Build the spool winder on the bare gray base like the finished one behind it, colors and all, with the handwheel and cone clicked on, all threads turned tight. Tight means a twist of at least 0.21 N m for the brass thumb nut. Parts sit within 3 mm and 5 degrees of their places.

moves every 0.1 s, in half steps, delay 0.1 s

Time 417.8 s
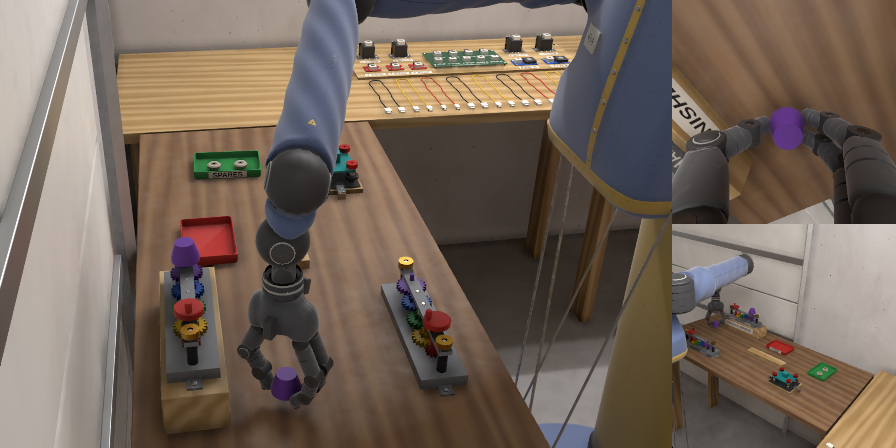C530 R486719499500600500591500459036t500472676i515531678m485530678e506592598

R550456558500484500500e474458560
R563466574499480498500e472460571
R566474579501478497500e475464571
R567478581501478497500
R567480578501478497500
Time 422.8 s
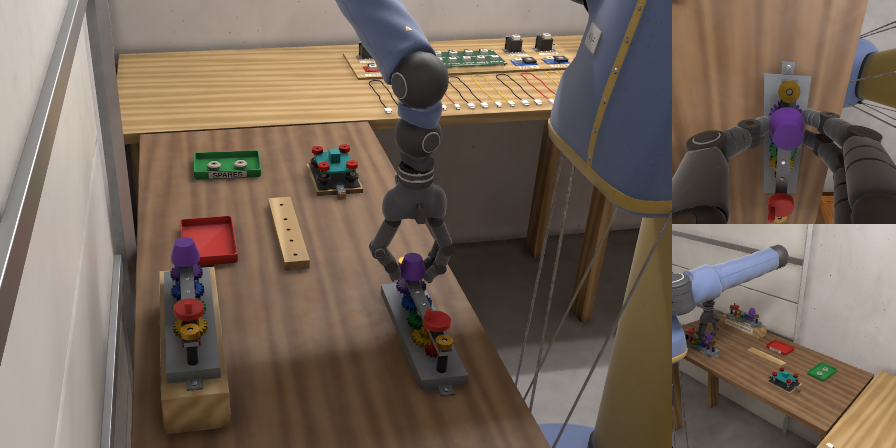C530 R539708564502600500598498520036t500472675i515531677m485530678e493573648

R503530501
R503530501
hold
R503522501
R503512501
R503504501
R503498501e502494499
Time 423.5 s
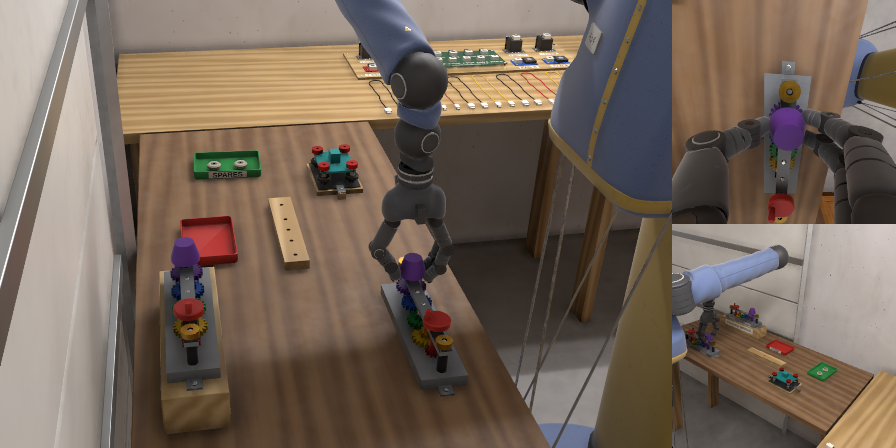C530 R539708563502600500598497520036t500472675i515531677m485530677e493573649

R504496499
R504494499
R504492499
R502492499
R502492499
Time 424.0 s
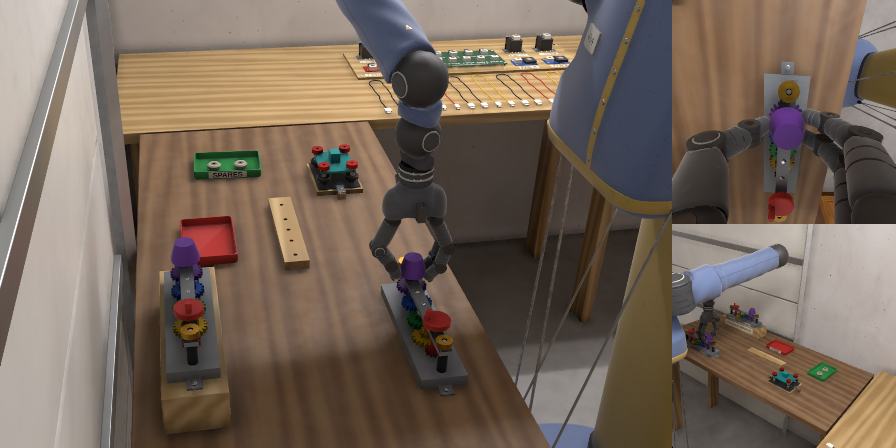C530 R539708564502600500598498520036t500472675i515531677m485530678e493572648

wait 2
Rt500521492i500483495m500482495
Rt500500499i500499500m500499500
Rt500499500i500501500m500501500
Rt500498500i500502500m500502500
Rt500498500i500503500m500503500
Rt500493500i500506500m500506500
Rt500491501i500507500m500506500
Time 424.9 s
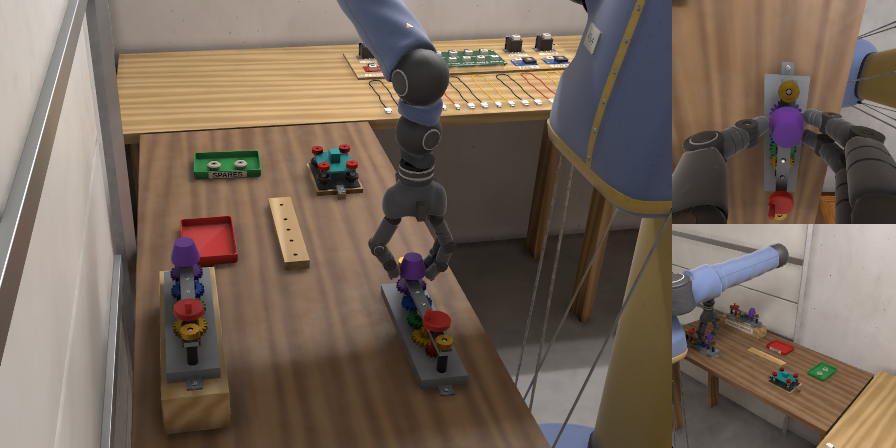C530 R539707564502600500598498520043t500468676i515534678m485533678e493571648

Rt500493501i500504500m500504500
Ri500500501
Ri500499500
R503490498
R503476498
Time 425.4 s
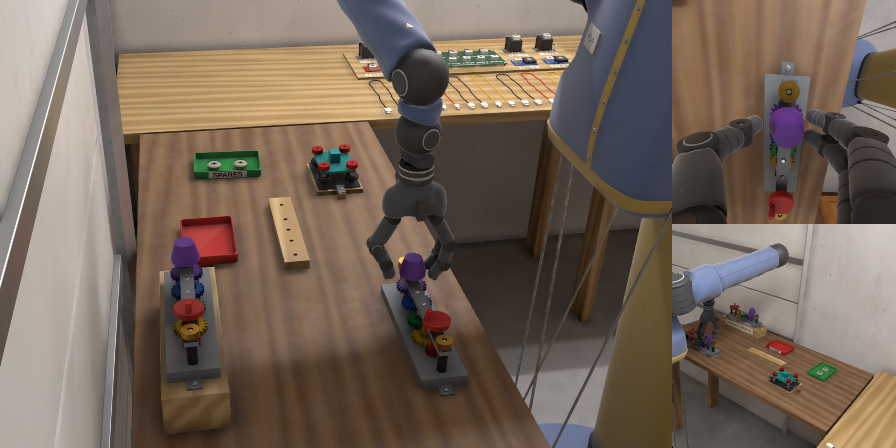C530 R539707564502600500598498520056t500460677i515539678m485538678e493571648

R502454499
R503434501
R503426498
R503430498e513448516
R503442498
